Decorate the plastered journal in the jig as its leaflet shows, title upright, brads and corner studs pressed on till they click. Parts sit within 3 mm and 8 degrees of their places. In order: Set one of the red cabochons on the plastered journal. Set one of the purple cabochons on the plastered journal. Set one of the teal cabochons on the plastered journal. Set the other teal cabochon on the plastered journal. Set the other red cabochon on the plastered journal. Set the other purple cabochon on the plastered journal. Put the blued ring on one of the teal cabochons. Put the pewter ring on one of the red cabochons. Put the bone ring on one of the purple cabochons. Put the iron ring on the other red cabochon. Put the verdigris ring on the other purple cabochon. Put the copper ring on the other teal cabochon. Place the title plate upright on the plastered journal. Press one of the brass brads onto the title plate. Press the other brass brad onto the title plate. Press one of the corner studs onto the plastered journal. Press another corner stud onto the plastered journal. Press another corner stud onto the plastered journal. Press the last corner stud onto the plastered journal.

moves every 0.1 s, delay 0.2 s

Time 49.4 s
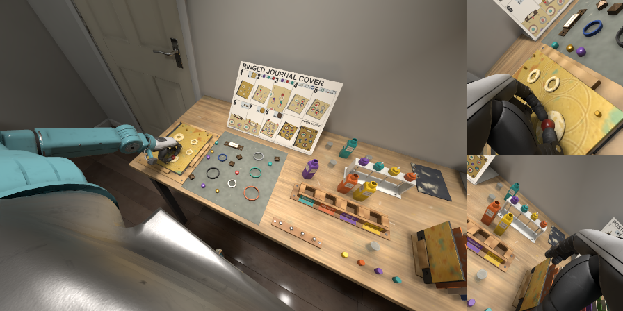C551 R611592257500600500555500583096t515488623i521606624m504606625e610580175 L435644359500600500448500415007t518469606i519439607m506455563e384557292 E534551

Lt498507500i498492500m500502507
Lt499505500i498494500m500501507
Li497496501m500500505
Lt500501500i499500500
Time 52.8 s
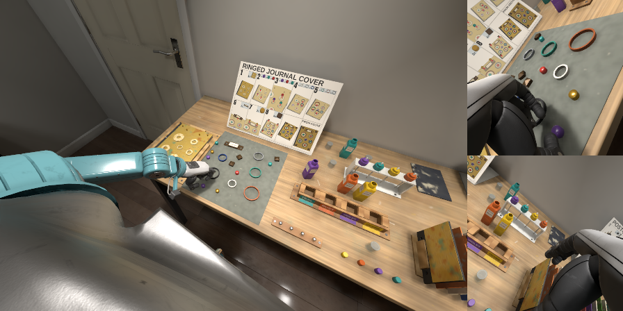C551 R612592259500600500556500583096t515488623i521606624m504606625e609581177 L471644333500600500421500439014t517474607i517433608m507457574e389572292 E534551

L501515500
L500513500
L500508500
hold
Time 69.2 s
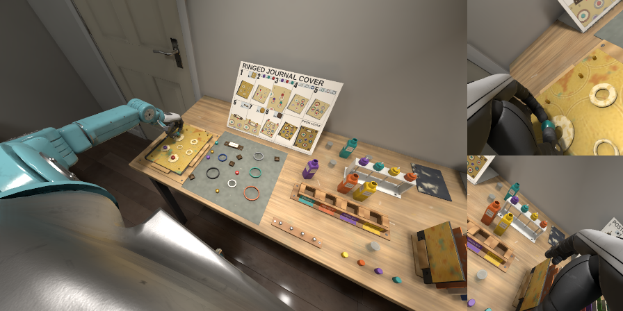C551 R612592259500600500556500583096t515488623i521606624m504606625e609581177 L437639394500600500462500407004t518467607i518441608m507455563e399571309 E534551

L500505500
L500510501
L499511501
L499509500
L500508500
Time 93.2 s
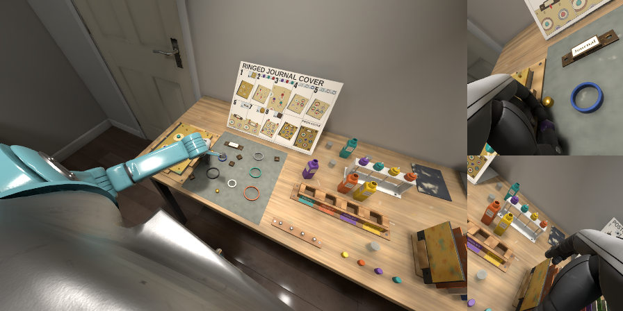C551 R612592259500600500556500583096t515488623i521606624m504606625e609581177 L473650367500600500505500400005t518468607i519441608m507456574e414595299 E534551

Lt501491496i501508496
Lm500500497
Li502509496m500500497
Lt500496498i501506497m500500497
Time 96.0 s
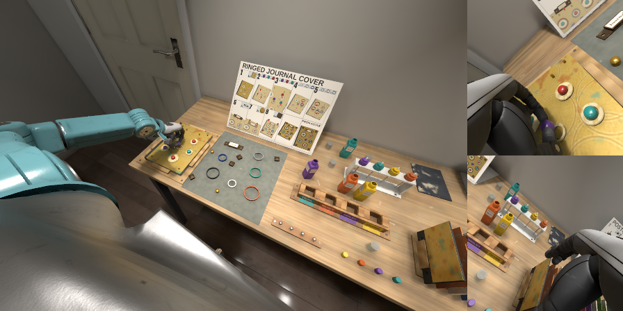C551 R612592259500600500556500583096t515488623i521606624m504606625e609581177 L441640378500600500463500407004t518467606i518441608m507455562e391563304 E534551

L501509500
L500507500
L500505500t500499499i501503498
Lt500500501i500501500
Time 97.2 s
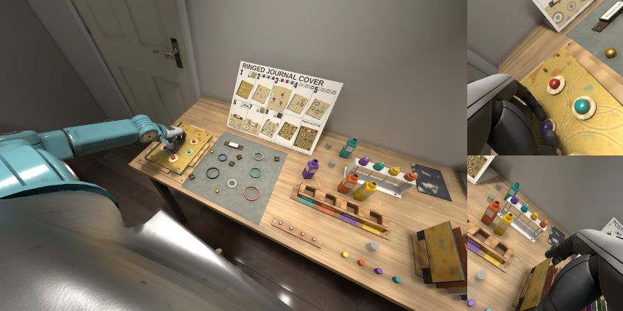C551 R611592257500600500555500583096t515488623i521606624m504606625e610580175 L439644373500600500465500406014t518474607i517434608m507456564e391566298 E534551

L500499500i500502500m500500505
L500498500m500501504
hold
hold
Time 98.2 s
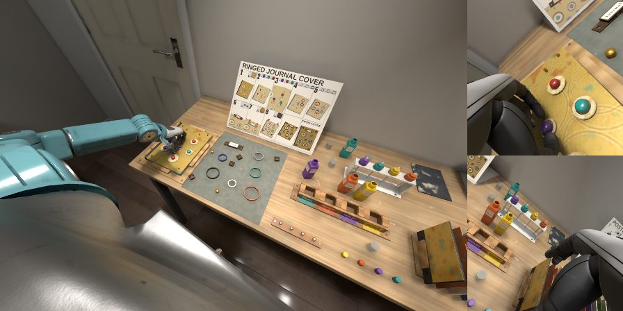C551 R612592259500600500556500583096t515488623i521606624m504606625e609581177 L442643378500600500463500407015t518474607i517432608m507457574e392565303 E534551

L516484496500503500500t499508501i499492500
L529485493500505500500t499508500
L540488491500508500500
L546492489500510500500
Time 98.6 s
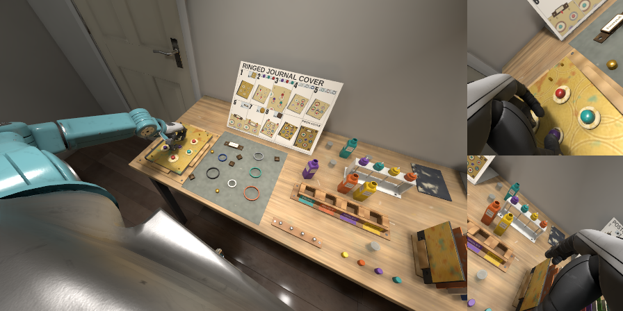C551 R612592259500600500556500583096t515488623i521606624m504606625e609581177 L446637377500600500461500408023t517479607i516427608m507457574e391563305 E534551

L550496488499512499500
L550500488500513499500
L550504489500513500500
L549507489500512500500
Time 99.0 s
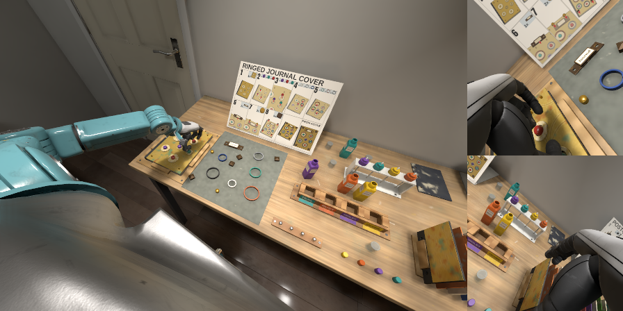C551 R612592259500600500556500583096t515488623i521606624m504606625e609581177 L465634372500600500447500415027t516482607i516424608m507457574e398571308 E534551

L544513490500510500500
L536518491500507499500
L523519494500504499500
L512516497
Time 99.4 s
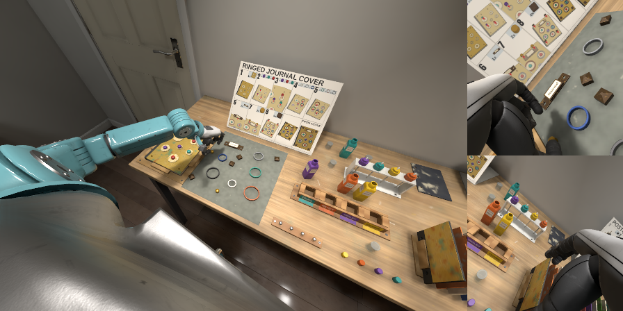C551 R612592259500600500556500583096t515488623i521606624m504606625e609581177 L484638368499600500434499424027t516483607i516424608m507457574e410582310 E534551

L504510499
hold
hold
hold
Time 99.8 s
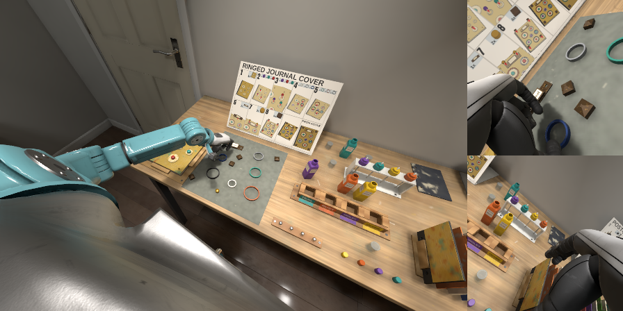C551 R612592259500600500556500583096t515488623i521606624m504606625e609581177 L489644367500600500433500426027t516483607i516424608m507457574e413586309 E534551

L499507499
L499513499
L499516499
L500513499
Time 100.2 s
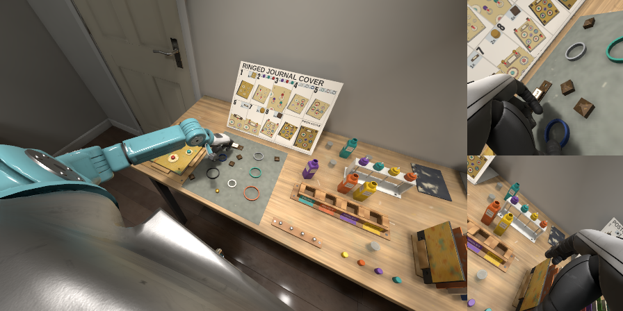C551 R612592259500600500556500583096t515488623i521606624m504606625e609581177 L489646367500600500433500426027t516483607i516424608m507457574e413587309 E534551

L500508499
hold
hold
Lt500497500i500503500
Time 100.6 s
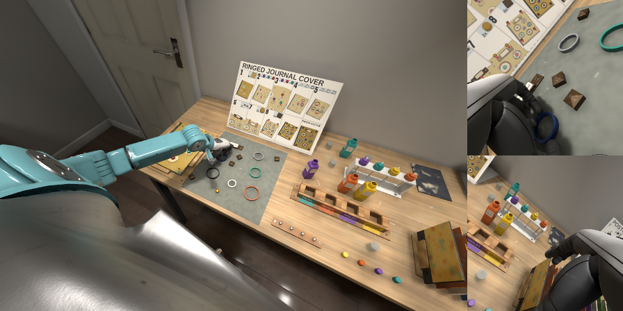C551 R612592259500600500556500583096t515488623i521606624m504606625e609581177 L489650366500600500433500426027t516483607i516424608m507457574e414588308 E534551

Lt501495500i501505500
Li501505500
Lt500497500i501505500
Lt499501499i500502499
Lt500497499i501505498m500500498
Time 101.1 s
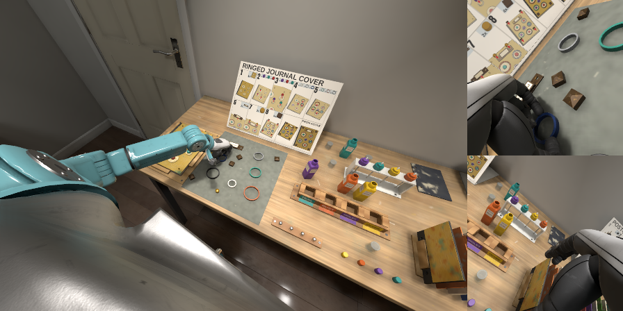C551 R612592259500600500556500583096t515488623i521606624m504606625e609581177 L489650366500600500433500426021t517479607i517429608m507457574e414588308 E534551

Lt500493498i501508497m500500497
Lt501491498i501509497m500500497
Lt501489497i502511496m500500497
Lt501488497i502512496m500500497
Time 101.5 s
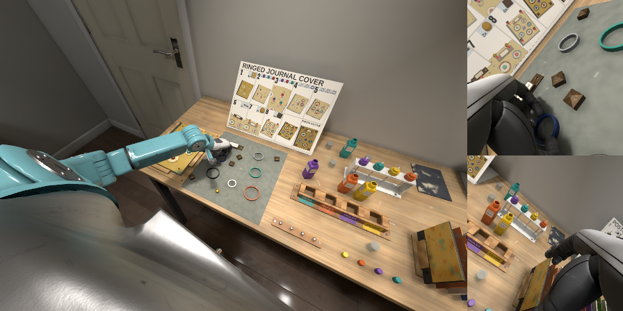C551 R612592259500600500556500583096t515488623i521606624m504606625e609581177 L489650366500600500433500426020t517479607i517430608m507457571e414588308 E534551

Lm500500497
Lm500500497
hold
Lm500500497
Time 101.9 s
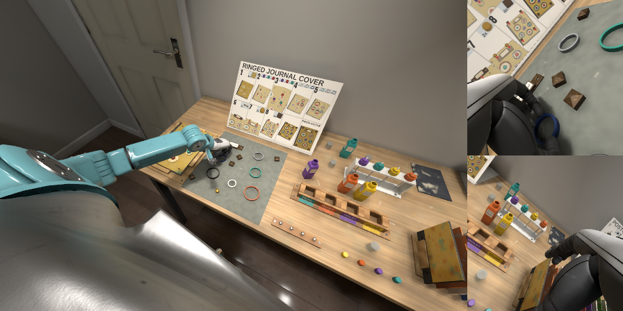C551 R612592259500600500556500583096t515488623i521606624m504606625e609581177 L489650366500600500433500426020t517478607i517430608m507456568e414588308 E534551

L500497501t501488496i502512495m500500497
L500491501
L498483501m500499498
L493477501
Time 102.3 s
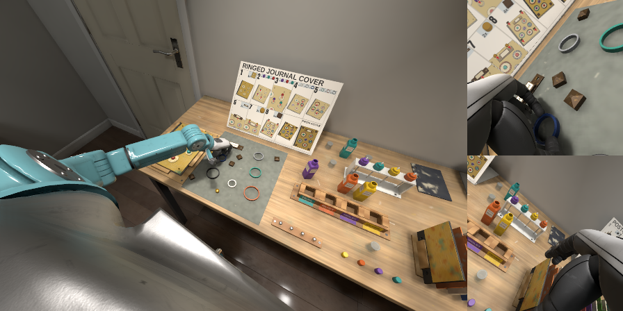C551 R612592259500600500556500583096t515488623i521606624m504606625e609581177 L489648366500600500433500426020t517478607i517430608m507456564e413587308 E534551

L483473502
L468472504
L456478505
L449486506
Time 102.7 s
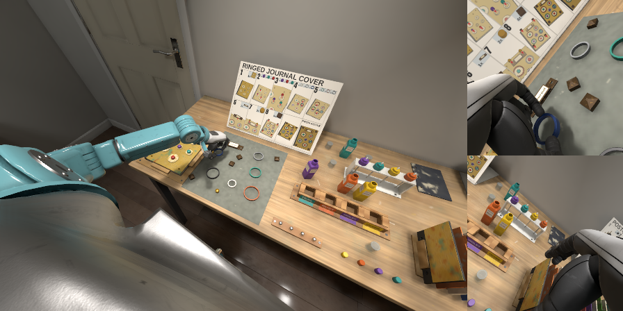C551 R611592257500600500555500584096t515488623i521606624m504606625e610580175 L479637363500600500434500425021t517478607i517430608m507455563e404579304 E534551

L449494507
L451501507
L461508506
L474512503
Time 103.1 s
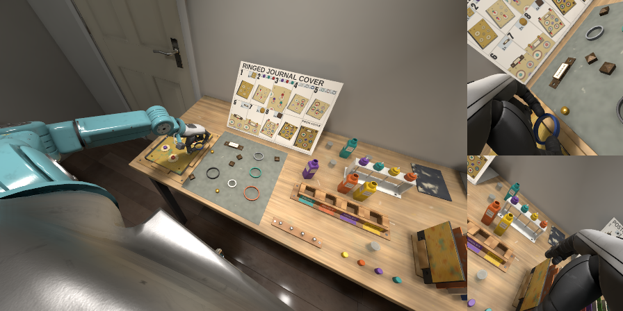C551 R612592259500600500556500583096t515488623i521606624m504606625e609581177 L461635370500600500433500426021t517478607i517430608m507455563e393561308 E534551

L487511501
L495506501
L499502500
hold
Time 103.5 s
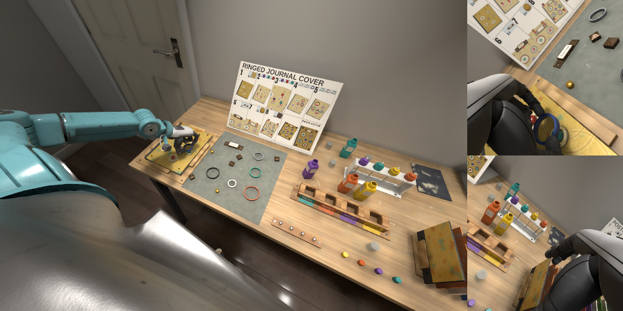C551 R612592259500600500556500583096t515488623i521606624m504606625e609581177 L454638371501600500433500426021t517478607i517430608m507455563e392558308 E534551

hold
L500505500
L500511499
L500513499
L500510499
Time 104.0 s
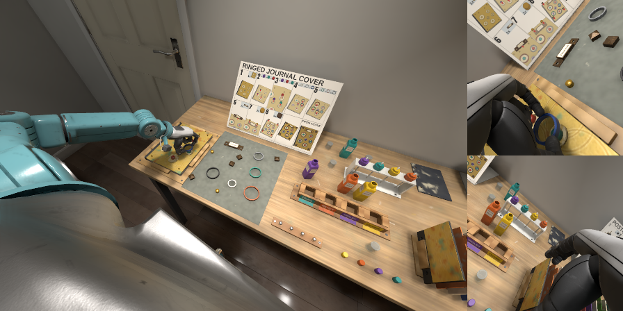C551 R612592259500600500556500583096t515488623i521606624m504606625e609581177 L454640371500600500433500426021t517478607i517430608m507455563e392560307 E534551

L500509500
L500508500t500491497i501509496
Lt500497499i500503499
Lt500501500i500499500
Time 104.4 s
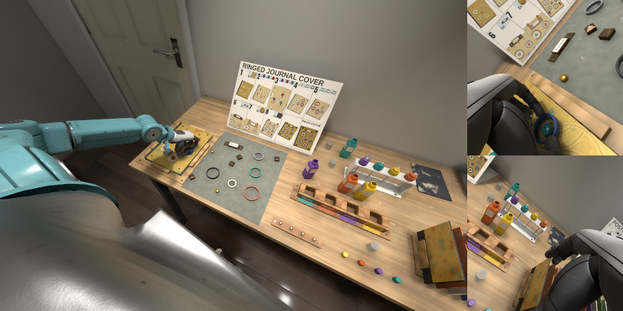C551 R612592259500600500556500583096t515488623i521606624m504606625e609581177 L454644371500600500433500426021t517478607i517430608m507455563e393564307 E534551

Lt500502500
Lt500503500i500498500
Lt500503500i500497500
Lt499503500i500496500
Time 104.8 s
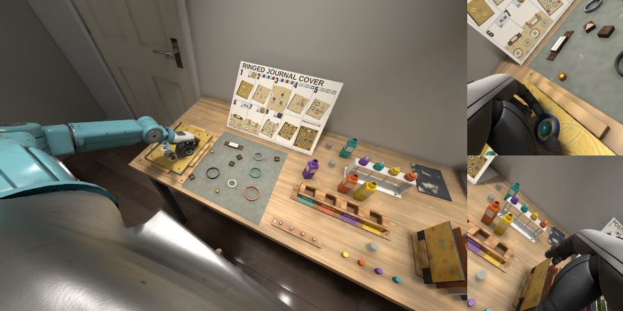C551 R612592259500600500556500583096t515488623i521606624m504606625e609581177 L454645371500600500433500426023t517480607i517429608m507455563e393564307 E534551

Lt499501500i499496500m500501505
Lm500501506
Li500499499m500500507
L500499500i500500499m500500506
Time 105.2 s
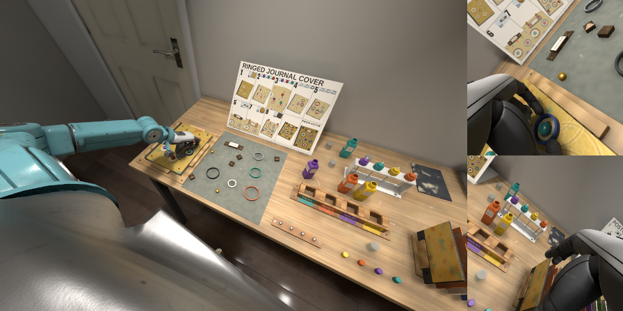C551 R612592259500600500556500583096t515488623i521606624m504606625e609581177 L454645371500600500433500426027t516482607i516425608m507456565e393564307 E534551

Lm500500505
hold
hold
L500496500
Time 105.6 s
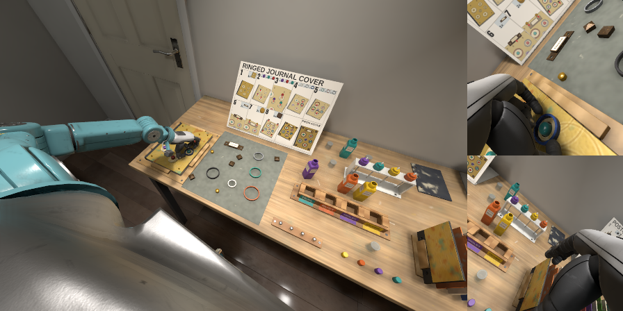C551 R612592259500600500556500583096t515488623i521606624m504606625e609581177 L454645371500600500433500426027t516482607i516424607m507456573e393564307 E534551

L500491500
L502486500
L506484499t500502500i500497500
L518485499
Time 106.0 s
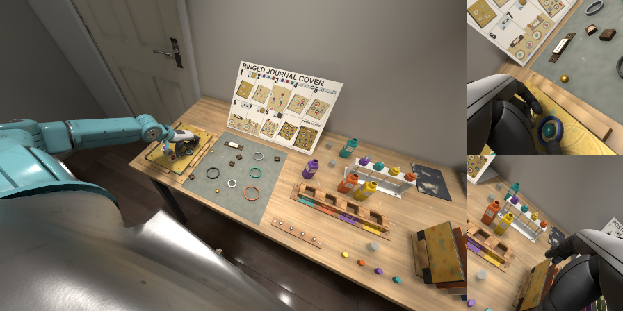C551 R612592259500600500556500583096t515488623i521606624m504606625e609581177 L454641371500600500433500426027t516482607i516424607m507456574e392561307 E534551

L530487499
L543490499m499500501
L550492499
L553495499
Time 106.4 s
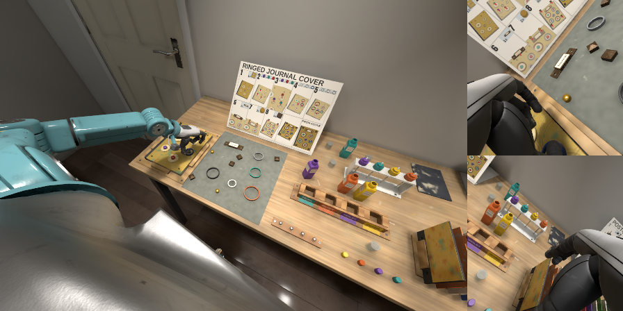C551 R612592259500600500556500583096t515488623i521606624m504606625e609581177 L465636370500600500433500426030t516484607i516422607m506456574e396566308 E534551

L553496499
L554498499
L554500498
L553502498
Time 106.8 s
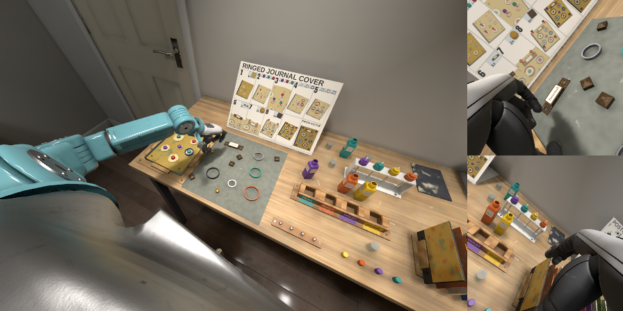C551 R612592259500600500556500583096t515488623i521606624m504606625e609581177 L487634370500600500433500426030t516484607i516421607m506456574e411581312 E534551

L553503499
L553505499
L552508498
L548512498
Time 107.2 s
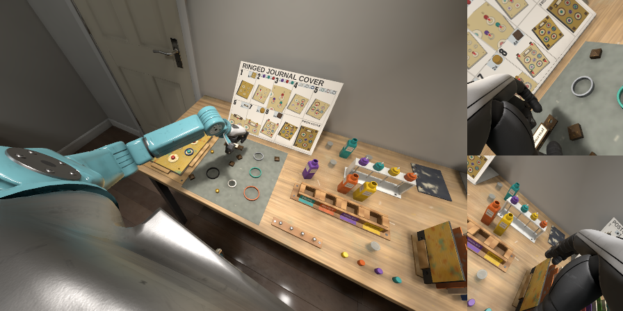C551 R612592259500600500556500583096t515488623i521606624m504606625e609581177 L510636369500600500433500426030t516484607i516421607m506456574e430590315 E534551

L541516498
L528517499
L515515500
L505510500
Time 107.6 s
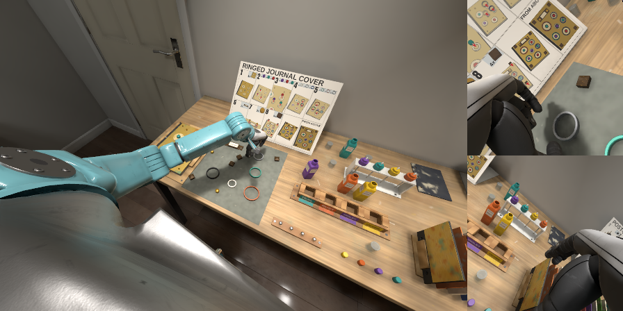C551 R611592257500600500555500583096t515488623i521606624m504606625e610580175 L524641365500600500434500425030t516484607i516421607m506456574e445593311 E534551

hold
hold
hold
hold
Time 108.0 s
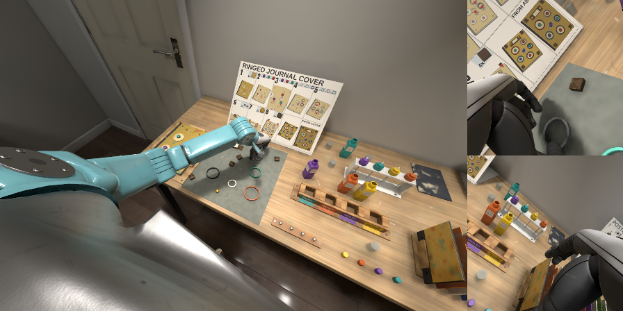C551 R612592259500600500556500583096t515488623i521606624m504606625e609581177 L528644368500600500433500426030t516484607i516421607m506456574e448594315 E534551

L500506499
L499513499
L499515499
L500513500
hold
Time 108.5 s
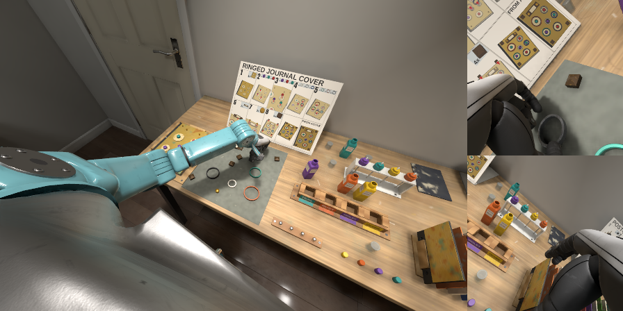C551 R612592259500600500556500583096t515488623i521606624m504606625e609581177 L527648368500600500433500426030t516484607i516421607m506456574e448595314 E534551

L500503500
hold
Lt500495499i500505500
hold
Lt500495499i500505500
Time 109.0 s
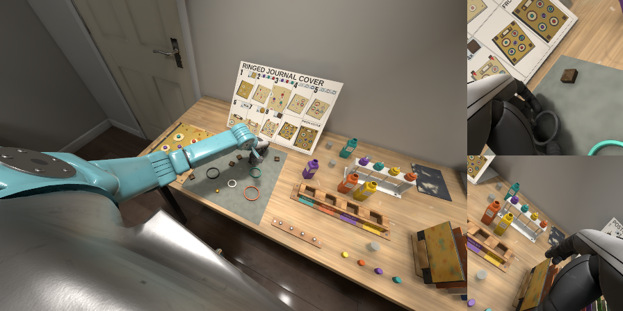C551 R612592259500600500556500583096t515488623i521606624m504606625e609581177 L528650368500600500433500426029t516483607i516423607m506456574e449596313 E534551

Lt500497500i500502500
Li501503499m500500499
Lt500494499i501508498m501500497
Lt501490497i502511496
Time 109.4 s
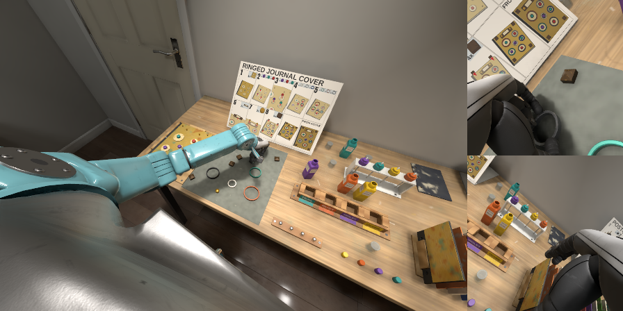C551 R612592259500600500556500583096t515488623i521606624m504606625e609581177 L528650368500600500433500426024t516480607i516426608m506456574e449596313 E534551

Lm500500497
Lt501489496i502511496m500500497
Lt501489497m500500497
Lm500500497
Lm500500497
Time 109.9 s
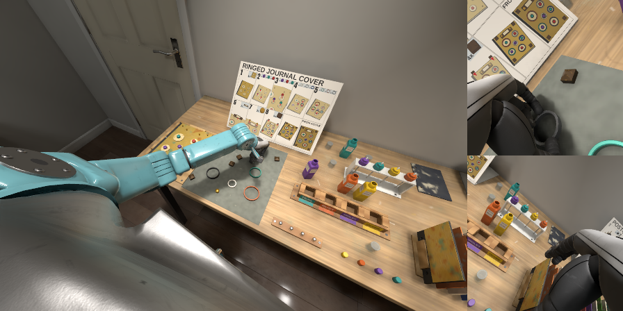C551 R612592259500600500556500583096t515488623i521606624m504606625e609581177 L528650368500600500433500426023t517480606i517427607m506456570e449596313 E534551

hold
L500499500m500500497
L500494500
L499487501
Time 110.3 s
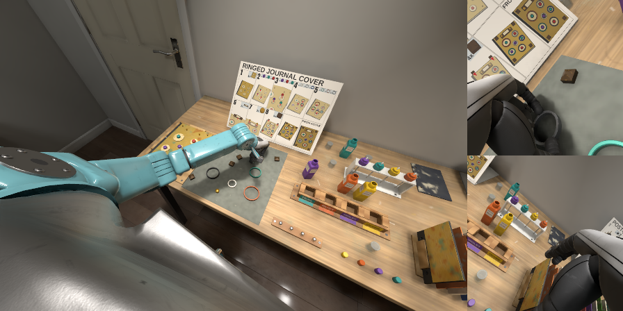C551 R612592259500600500556500583096t515488623i521606624m504606625e609581177 L528650368500600500433500426023t517480607i517427607m506456566e449596313 E534551

L493480502m500499498
L484476504
L470477507e471489508
L458480510
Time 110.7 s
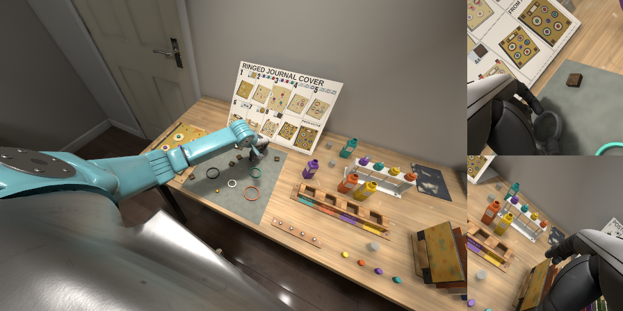C551 R612592259500600500556500583096t515488623i521606624m504606625e609581177 L526644369500600500433500426023t517480607i517427607m506456564e445594315 E534551

L450484512
L448488513
L447492514
L446495514
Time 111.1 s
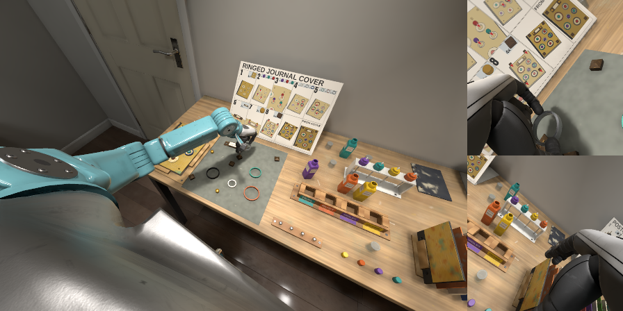C551 R612592259500600500556500583096t515488623i521606624m504606625e609581177 L508636373500600500433500426024t517480607i517427607m506455563e428588316 E534551

L446497513
L446498513
L446500513
L447502514
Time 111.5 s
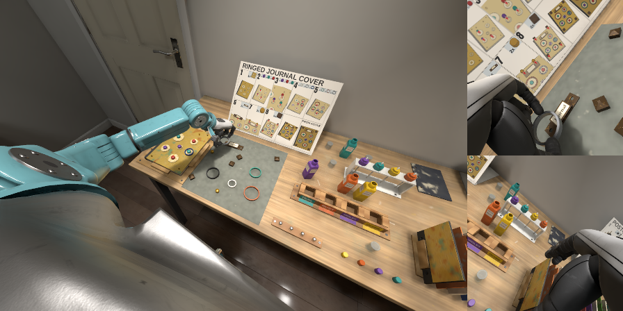C551 R612592259500600500556500583096t515488623i521606624m504606625e609581177 L486634378500600500433500426024t517480607i517427607m506455563e412579314 E534551

L449505513
L454507512
L466510508
L478510505
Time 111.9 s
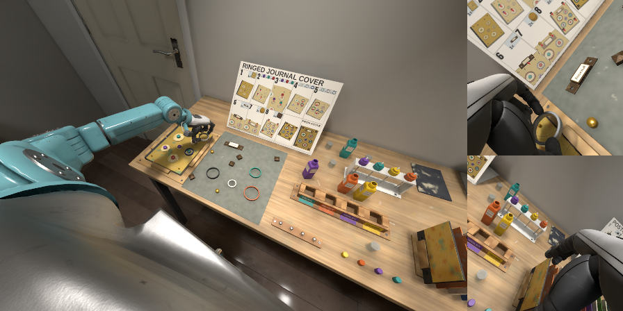C551 R612592259500600500556500583096t515488623i521606624m504606625e609581177 L464635384500600500433500426024t517480607i517427607m506455563e402571312 E534551

L490507502
hold
hold
hold
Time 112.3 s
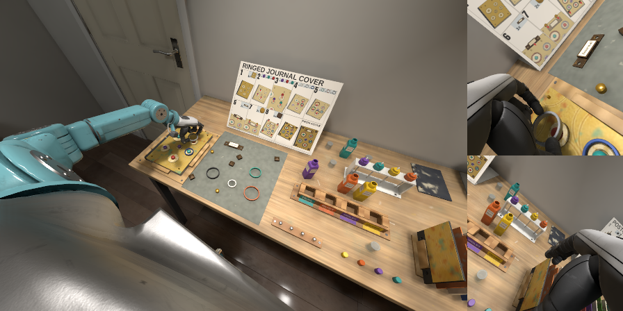C551 R612592259500600500556500583096t515488623i521606624m504606625e609581177 L456638386500600500433500426024t517480607i517427607m506455563e401571311 E534551

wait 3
L501501500
hold
L500500500
hold
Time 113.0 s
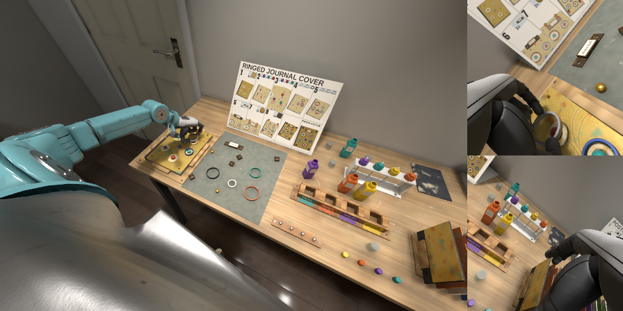C551 R612592259500600500556500583096t515488623i521606624m504606625e609581177 L456639386500600500433500426024t517480607i517427607m506455563e401571311 E534551

hold
L500505500
L500511500
L500513500
L500510500
L500508500
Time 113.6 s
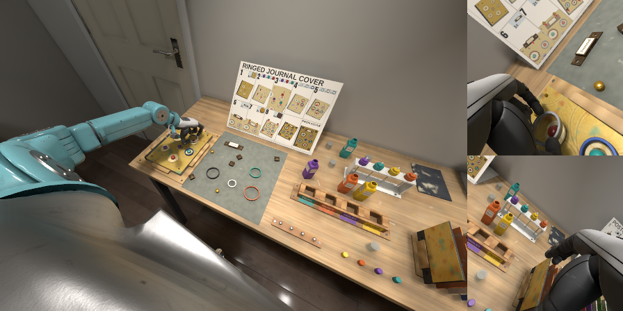C551 R612592259500600500556500583096t515488623i521606624m504606625e609581177 L456641386500600500433500426024t517480607i517427607m506455563e403573311 E534551

L499507501t501491497i501508498
L499504501t500497499i500503499
Lt500501500i500499500
Lt500502500
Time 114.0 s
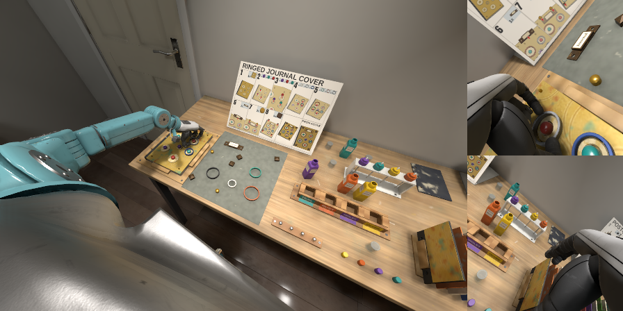C551 R612592259500600500556500583096t515488623i521606624m504606625e609581177 L456645386500600500433500426024t517480607i517427607m506455563e404575311 E534551

Lt499502500i500498500
Lt499503500i500497500
Lt499503500i500496500
Lm500501503
